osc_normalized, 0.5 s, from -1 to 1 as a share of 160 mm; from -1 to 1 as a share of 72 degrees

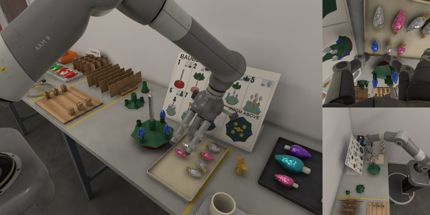R 641 -139 69, -7 27 -96, -99 -16 3, 36, tips 0 -31 176, 30 125 157, 0 29 178, -30 125 157. Base. Camera 128 -452 571, 60 57 -56, 68 -73 -2

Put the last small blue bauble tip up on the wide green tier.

[-0.003, -0.002, -0.077, 0.000, 0.000, 0.000, 0.59, 0.000, 0.012, -0.002, 0.000, -0.002, 0.008, 0.000, -0.027, -0.009, 0.000, -0.013, 0.008, 0.000, 0.000, 0.000]
